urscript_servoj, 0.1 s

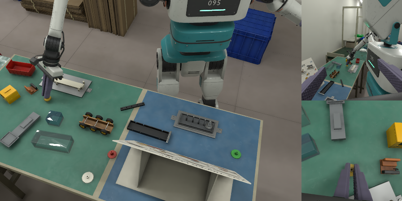R joints 34 113 -86 96 -99 20 51, 243 -732 39, 29 -34 -89, -76 -65 1, 9. L joints 26 56 24 110 -29 94 -22, 289 245 482, -10 -99 -10, -98 8 20, 128. Torso joints 378. Camera 1033 -309 982, -61 5 -79, 7 100 1
servoj([0.5914, 1.9755, -1.4927, 1.6699, -1.7310, 0.3457, 0.8823]) # right
rq_move(237) # right
servoj([0.4567, 0.9809, 0.4178, 1.9120, -0.5046, 1.6393, -0.3878]) # left
rq_move(0) # left
set_torso([0.378])

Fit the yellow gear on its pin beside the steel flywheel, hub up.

servoj([0.6015, 2.0584, -1.4275, 1.7284, -1.6214, 0.4104, 0.7666]) # right
rq_move(255) # right
